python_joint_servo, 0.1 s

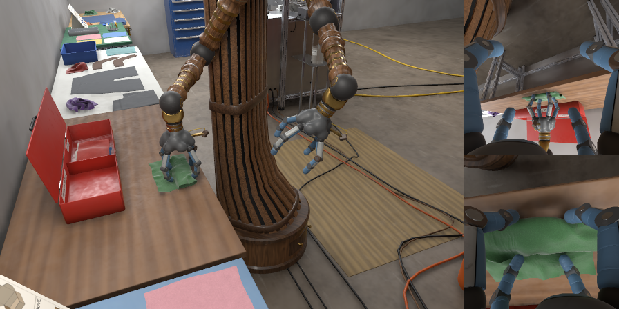R joints 13 -39 61 106 34 -86 23, -70 -609 869, 1 1 -100, -8 -100 -1, 104, tips 0 -62 179, 62 0 179, 0 62 179, -61 0 179. L joints -52 55 -37 26 61 -82 -147, 331 -480 983, -50 -14 -86, 78 -51 -37, 160, tips 0 89 179, 90 0 179, 0 -90 179, -90 0 179. Torso joints 601. Base. Camera 654 -1505 1599, -42 75 -51, 88 47 -3
right.servo_j([0.230, -0.678, 1.072, 1.850, 0.601, -1.504, 0.409])
right.gripper.move(0.104)
right.move_thumb(0.000, -0.062, 0.179)
right.move_index(0.062, 0.000, 0.179)
right.move_middle(0.000, 0.062, 0.179)
right.move_ring(-0.061, 0.000, 0.179)
left.servo_j([-0.908, 0.969, -0.637, 0.451, 1.070, -1.435, -2.567])
left.gripper.move(0.160)
left.move_thumb(0.000, 0.089, 0.179)
left.move_index(0.090, 0.000, 0.179)
left.move_middle(0.000, -0.090, 0.179)
left.move_ring(-0.090, 0.000, 0.179)
torso.move(0.601)
base.move(0.000, 0.000, 0.000)

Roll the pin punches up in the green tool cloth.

right.servo_j([0.235, -0.664, 1.089, 1.830, 0.606, -1.501, 0.423])
right.gripper.move(0.105)
right.move_thumb(0.000, -0.061, 0.179)
right.move_index(0.062, 0.000, 0.178)
right.move_middle(-0.001, 0.063, 0.179)
right.move_ring(-0.068, 0.000, 0.180)
left.servo_j([-0.909, 0.970, -0.637, 0.450, 1.071, -1.435, -2.567])
left.gripper.move(0.159)
left.move_thumb(0.000, 0.090, 0.179)
left.move_index(0.090, 0.000, 0.178)
left.move_middle(0.000, -0.089, 0.178)
left.move_ring(-0.090, 0.000, 0.178)
